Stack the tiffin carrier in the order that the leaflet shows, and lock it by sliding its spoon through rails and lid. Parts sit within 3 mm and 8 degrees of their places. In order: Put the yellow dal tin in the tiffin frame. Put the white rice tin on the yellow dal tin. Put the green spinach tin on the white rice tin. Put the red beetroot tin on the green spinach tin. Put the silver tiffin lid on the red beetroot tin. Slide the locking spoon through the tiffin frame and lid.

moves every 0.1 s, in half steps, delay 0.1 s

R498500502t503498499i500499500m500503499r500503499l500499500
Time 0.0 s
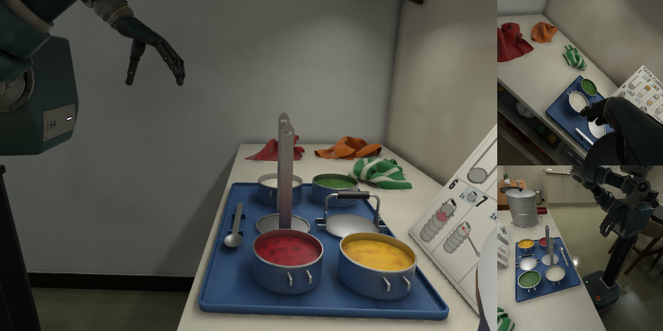C517 R440505442500600500600500509096t515488623i521606624m504606625r487607622l472604602e460449372

Rt501488495m500512498r499509497l500489506
Rt500487494i501485503m500511498l498484507
Ri502481504l496483506
Ri503481503l497483505
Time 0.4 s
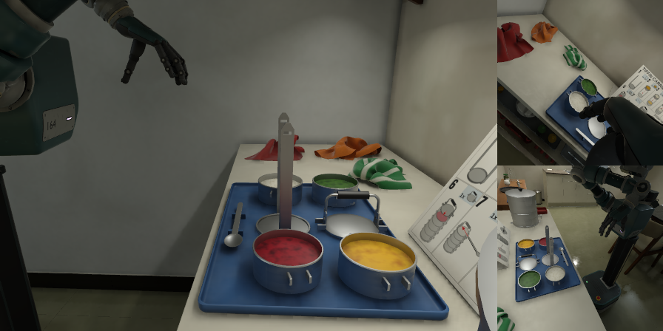C517 R440505442500600500600500509096t516476618i522596626m504617623r487615619l471590609e460449372

Rt500499500i502481501l499483503
Ri500481499l501483501
Ri498481498l503484500
Ri498482496l505486499
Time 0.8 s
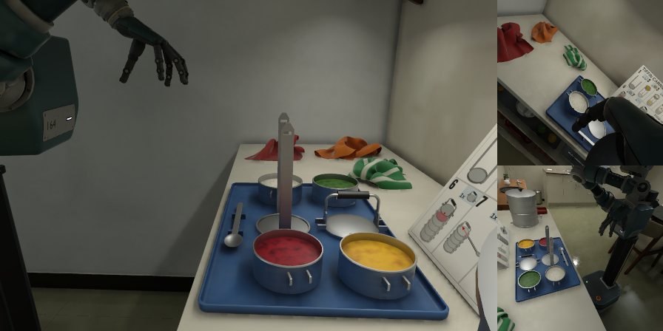C517 R440505442500600500600500509096t516476618i524570628m504618623r487615619l470567613e460449372

Ri498482495l505489498
Ri498483493l503494499
Ri498486493
Ri499490494l501498499
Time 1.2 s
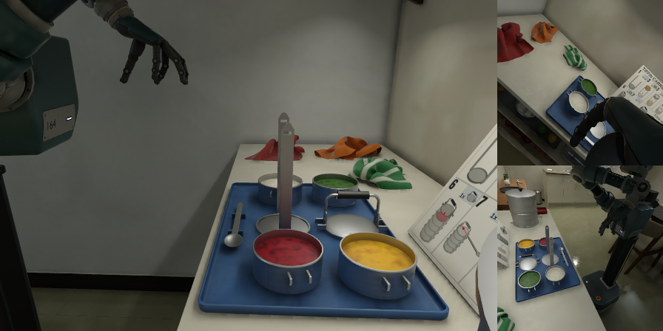C517 R440505442500600500600500509092t516476618i521547621m504618623r487615619l474554612e460449372

Ri500493495l500500499
Ri500496495l500499499
Ri499497496l501497498
R496500500i499497496l502495497
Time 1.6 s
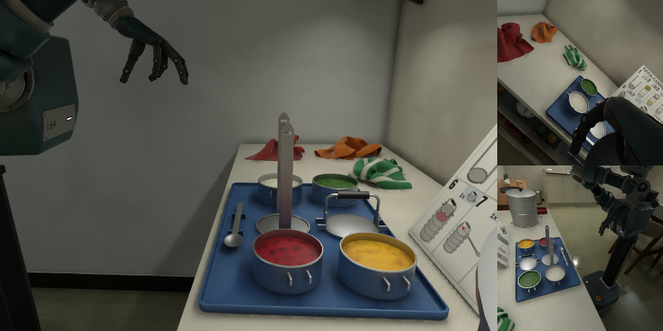C517 R440505442500600500600500509088t516475618i520538613m504618623r487615619l475553610e460449372

Ri500497495l502495497
R496500502i500497495l502495497
Ri500498495l502495497
Ri500498495l502496497
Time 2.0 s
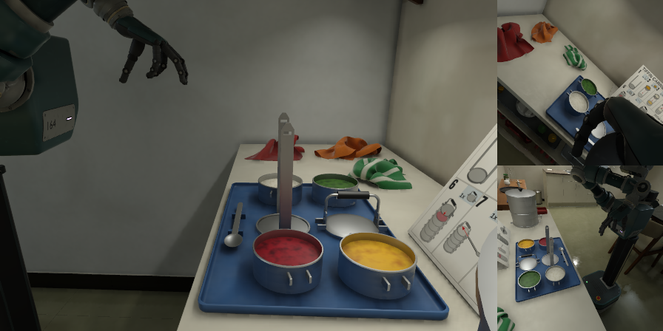C517 R440505442500600500600500510086t516475618i520534607m504618623r487615619l478546606e460449372

Ri500498495l502497497
R496498500i500498495l501498497
R496488500i500499495l501498497e500488500
R498472500i500499495l501498497e500472500
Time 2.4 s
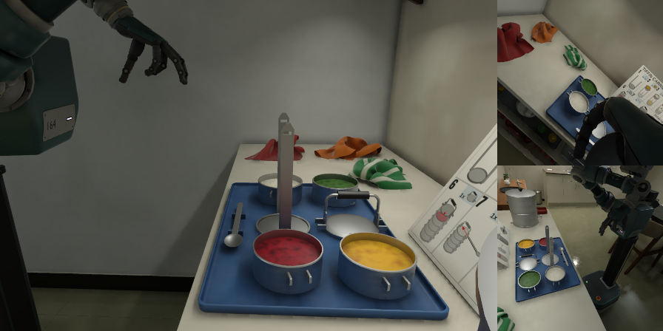C517 R440505442500600500600500510085t516475618i519532600m504618623r487615619l480541602e460449372

R498454502i500499495l501497496e500458498
R498446502i500499495l501497496e498454498
R498446502i500500495l501498496e498454498
R498452500i500500495l501498496e500456498
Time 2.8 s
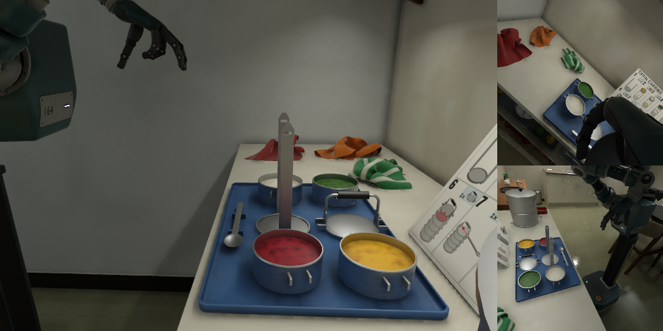C517 R440496443500600500600500509084t516475618i519530594m504618623r487615619l481538597e459441372

R498456500i500500495l501498496e502458500
R496466500i500500495l501498496e504460502
R496482502i500500496l500498496e504472504
Rl500499496
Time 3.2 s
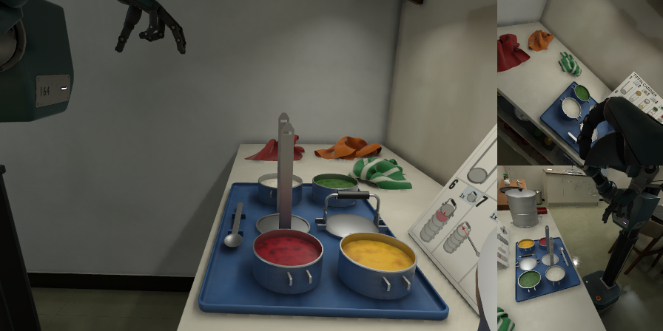C517 R440488442500600500600500509084t516475618i519531587m504618623r487615619l482535592e459433371

Rl500499496
Rl500499496
Rl500499496
Rl500500496
R500498500l501500496
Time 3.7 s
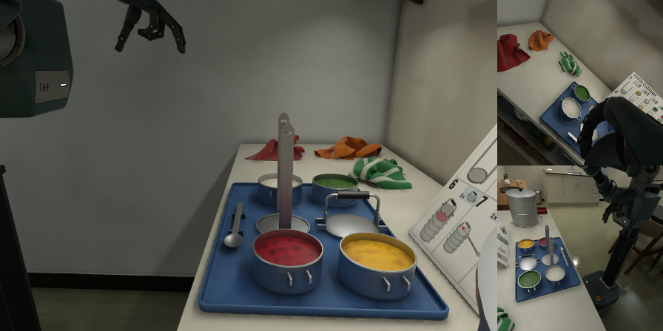C517 R440488442500600500600500510085t516475618i519531585m504618623r487615619l482533585e460431372

R506498500500498502500
R520498495498496504500l500500498
R538498490498494506500e512514457
R559498483499492510500e514518435
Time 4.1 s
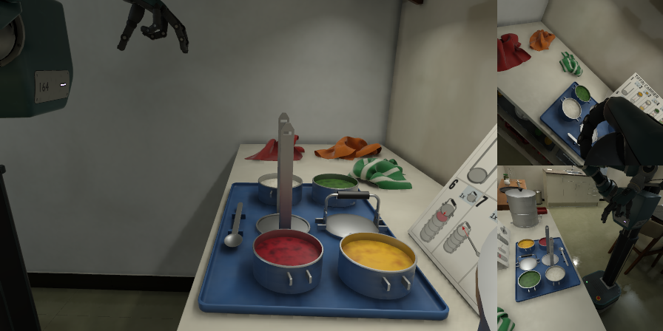C517 R442488442498600499599502511085t516475618i519531585m504618623r487615619l482533581e461432370

R575498474501488512500e516526417
R590500463501484512500e517536405
R603506450501482512500e512544393
R613514436503482510500e506550386
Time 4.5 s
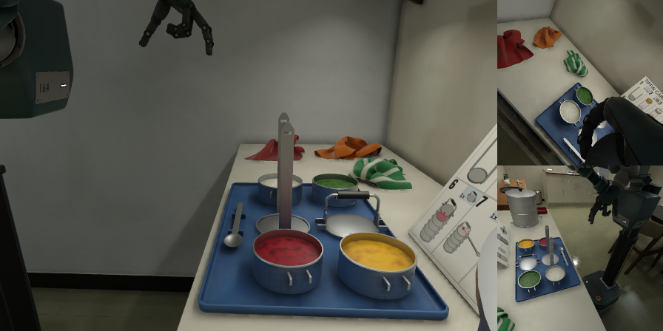C517 R458488436490599498597510520085t516475618i519531585m504618623r487615619l482533581e464437355

R618522421502482506500e498556382
R617530409502482504500e488560384
R611538402500482502500e478560391
R601542396500484498500e470558397
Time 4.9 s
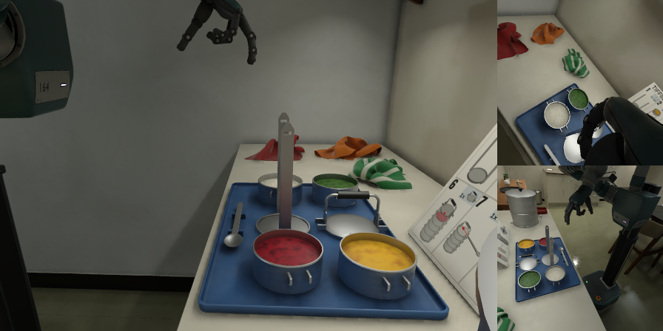C517 R482493419484599498593516532085t516475618i519531585m504618623r487615619l482533581e464448332

R584546395500486496500e465554408
R569546400498488496500e464548420
R553540413498490496500e467540438
R538532432498492496500e471530453
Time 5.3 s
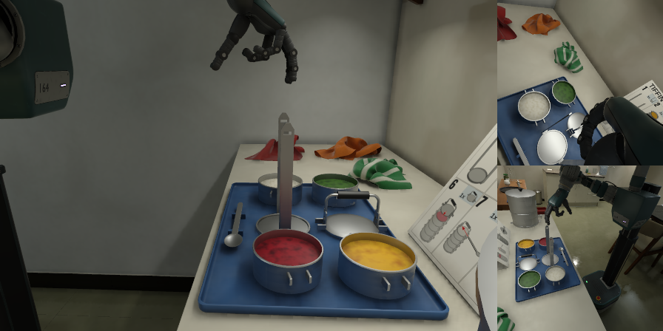C517 R498503399485599496590515541085t516475618i519531585m504618623r487615619l482533581e457458314

R524522455498496496500
R509512479
R502502496
hold
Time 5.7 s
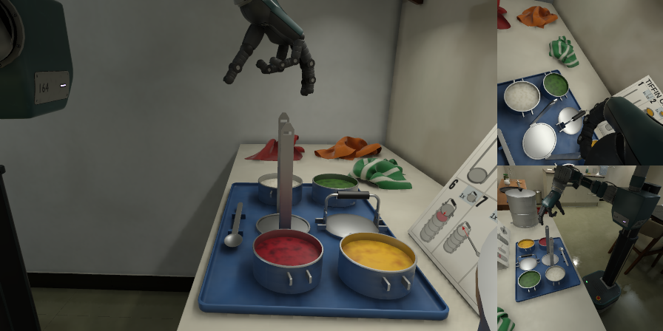C517 R503507390487599494589514544085t516475618i519531585m504618623r487615619l482533581e453463307

hold
hold
R510500491
R523502481
R546508461
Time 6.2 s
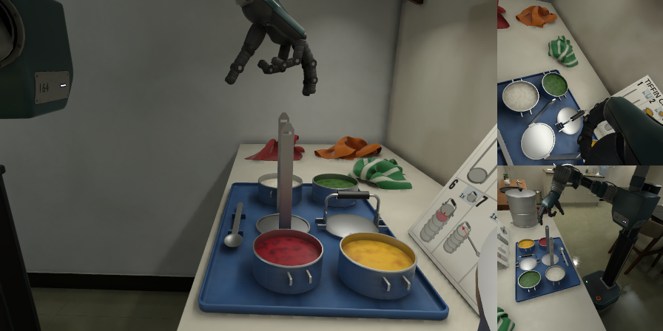C517 R505507389487599494589514544085t516475618i519531585m504618623r487615619l482533581e453463307

R563510446
R577514434
R582514429
R582522427e502516498
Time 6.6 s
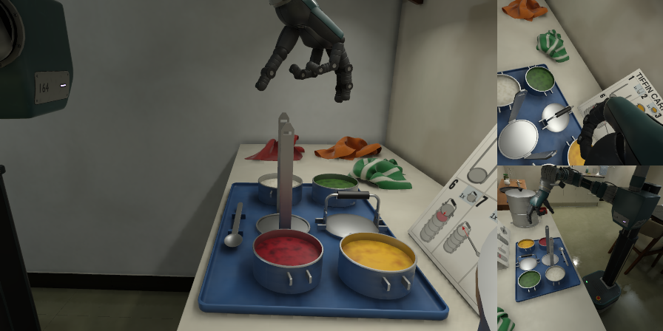C517 R518509378487599494589514544085t516475618i519531585m504618623r487615619l482533581e452466305

R580528430e506512504
R575546436
R569562444
R556584455
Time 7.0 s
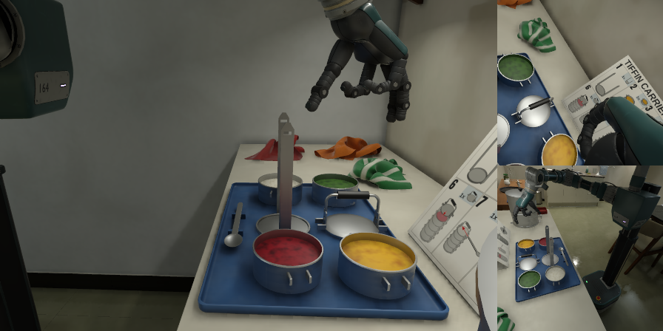C517 R534517364486599494589515544085t516475618i519531585m504618623r487615619l482533581e453470306

R540596466498500496500
R523606479
R511608489e506540506
R504608498
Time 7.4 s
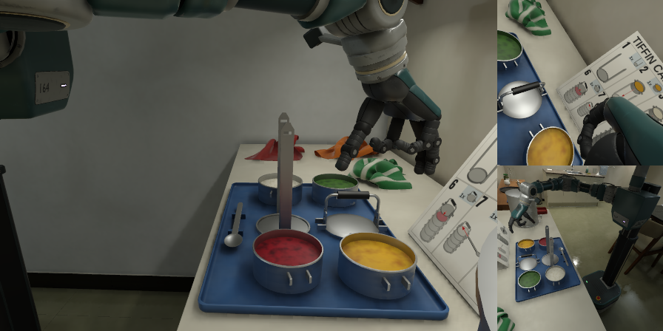C517 R542536357487599493589514544085t516475618i519531585m504618623r487616619l482533581e456478307

R500600502
R498578502
R498550502
R498522502
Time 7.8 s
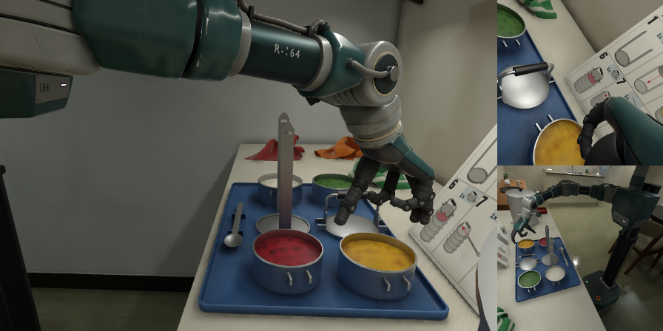C517 R542555357488599493589514544085t516475618i519531585m504618623r487616619l482533581e457486309

hold
hold
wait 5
R494512504
R490528507
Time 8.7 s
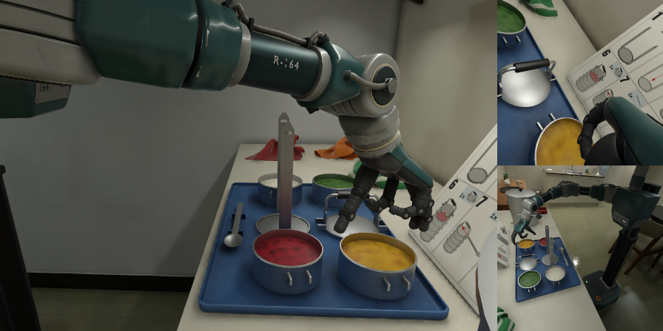C517 R542557357488599493589514544085t516475618i519531585m504618623r486616619l482533581e457487309

R490548507500500502500
R494556504
R498554502e505522512
R498540502e505518510
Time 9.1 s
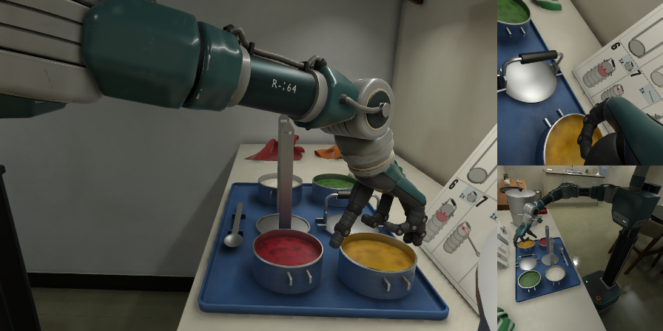C517 R541565358487599494589515544085t516475618i519531585m504618623r487616619l482533581e458491310

R498522502e502508506
hold
hold
hold
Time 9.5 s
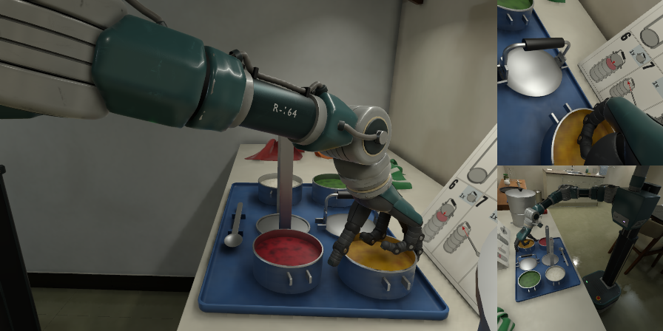C517 R541571358487599494589514544085t516475618i519531585m504618623r487616619l482533581e458493311

hold
Rt499508504m500488503r501491503
Rt499517506r501490503
Rt497519506m500488503r500491503
Rt497528505m500494500r500494501
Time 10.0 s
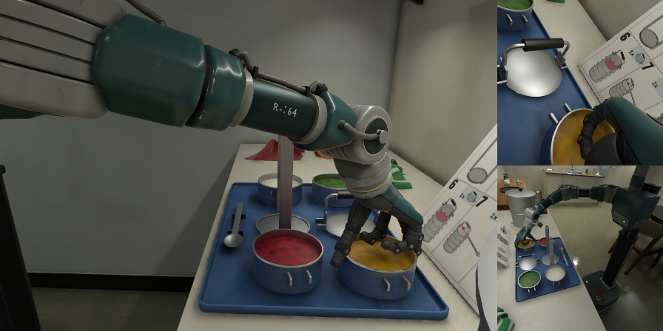C517 R541571358487599494589514544073t515482621i519531585m504610625r487608621l482533581e458493311

Rt493532504m500490501r500493501
Rt491532503
Rt491532501
Rt492532501
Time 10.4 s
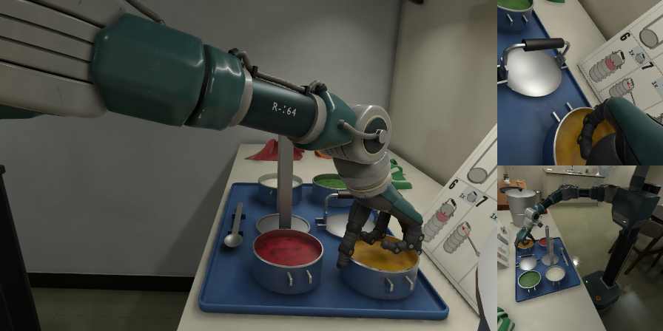C517 R541570358487599494589515544066t512491623i519531585m503613624r486610620l482533581e458493311

Rt495530501m501485503r501487503
Rt498528501m501483503
hold
hold
R498486502
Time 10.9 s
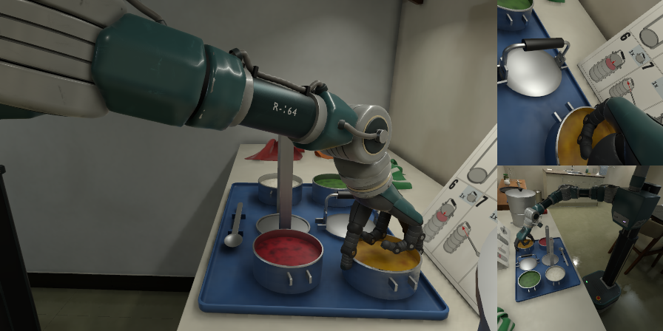C517 R541570358487599494589515544064t509494623i519531585m503615624r486612619l482533581e458493311

R498470504
R498442504
R494420502
R496396502
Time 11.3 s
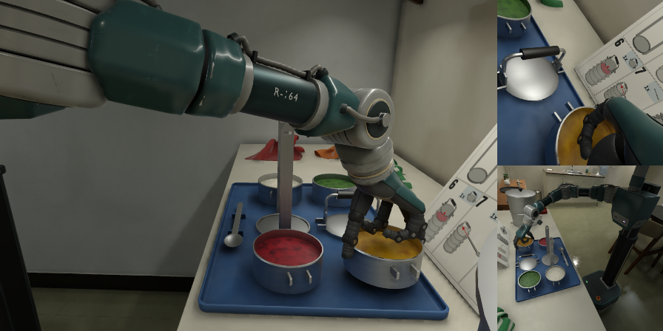C517 R541564358487599494589515544064t510494623i519531585m503615623r485613619l482533581e458491310

R496386502e495452490
R498380504
R496382504
R492384506500500500500
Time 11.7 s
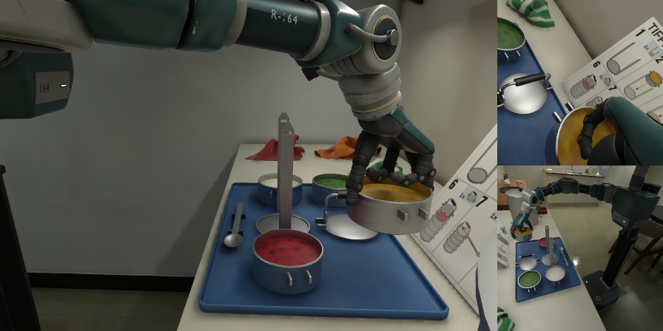C517 R541542358487599494589514544064t510494623i519531585m503615623r485613619l482533581e456482307

R489384513
R479388525500502500500e496454502
R468396540500504500500e500454506
R453414559500506500500e496458504
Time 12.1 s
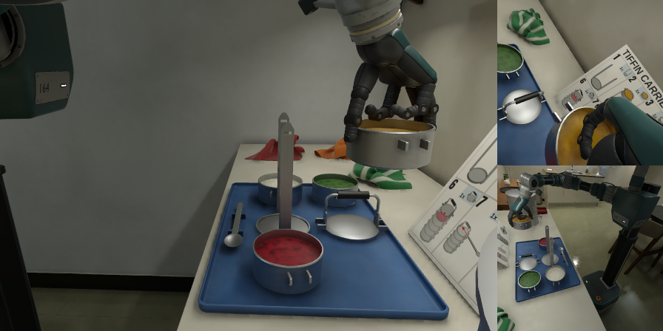C517 R539520361487599494589514543064t510494623i519531585m503615623r485613619l482533581e455474307

R442432571500508500500
R434458582500508500500
R431472588500510500500
R429488592500510502500
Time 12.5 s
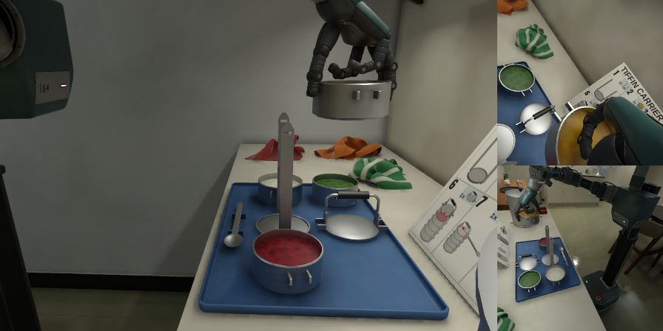C517 R528508375487599495592514538064t510494623i519531585m503615623r485613619l482533581e455466308

R429494590500510502500
R431500586500508502500e518480529
R436498580500508500500e518478531
R451496561500506500500e516484527
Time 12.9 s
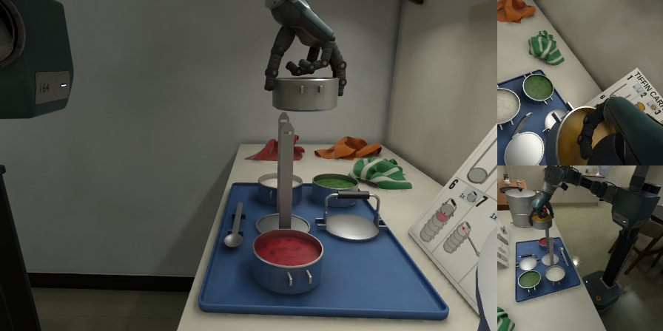C517 R513507394487599496594514531064t510494623i519531585m503615623r485613619l482533581e458461314

R466498542500504500500e511492519
R481498521
hold
hold
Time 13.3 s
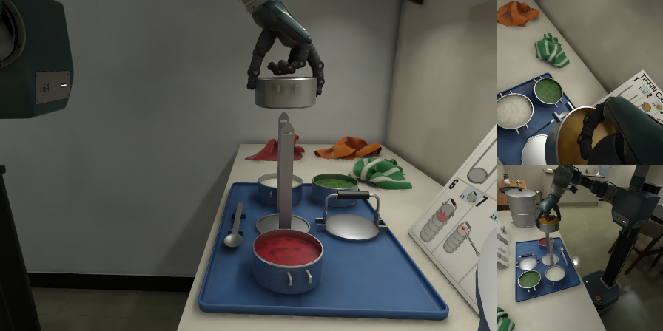C517 R508508399487599496595514529064t510494623i519531585m503615623r485613619l482533581e460460316

hold
R500510500
R502524498
R502538498
R500544500
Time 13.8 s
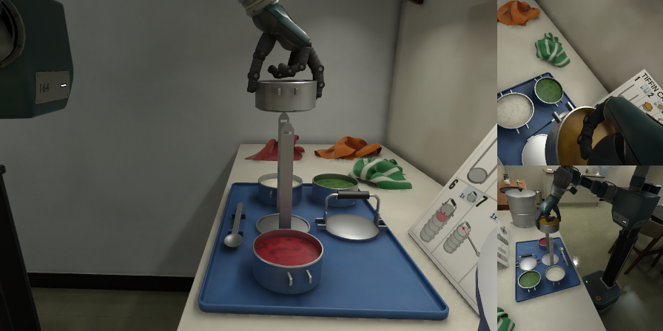C517 R509510399487599496595514529064t510494623i519531585m503615623r485613619l482533581e460461316

R498548500498500500500
R498550500
R498552502e504518500
R498558502
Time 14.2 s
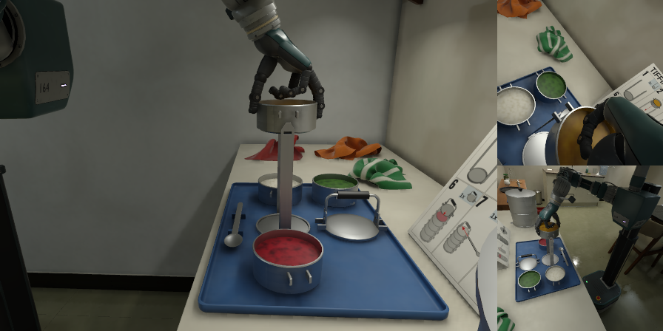C517 R509519398486599496595514529064t510494623i519531585m503615623r485613619l482533581e461466316

R498568502
R500582502
R500592502
R500596502e508544506
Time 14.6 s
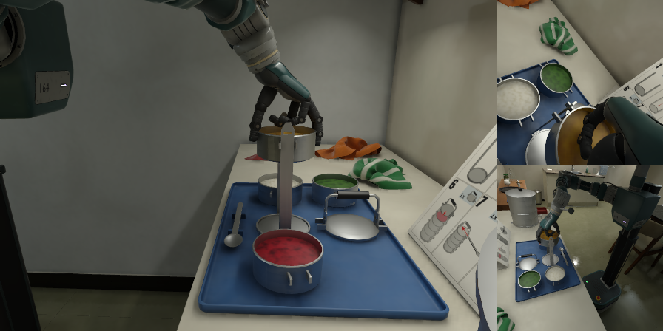C517 R509534399486599496594515530064t510494623i519531585m503615623r485613619l482533581e462472316

R498596500e509544510
R498594502e509542510
R498590502
R500580502
